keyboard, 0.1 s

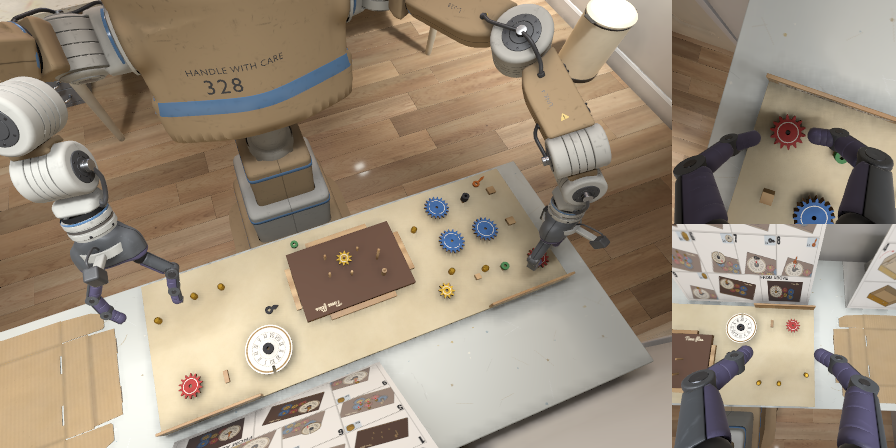R -304 582 150, 17 87 -47, -94 0 -34, 72, tips 0 -44 146, 0 44 147. L 444 783 311, 17 97 -20, -75 0 -66, 49, tips 0 33 131, 0 -32 131. Base. Camera 1651, -2 90 44, 100 2 0

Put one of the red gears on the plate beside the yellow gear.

L> a1 f1 x1
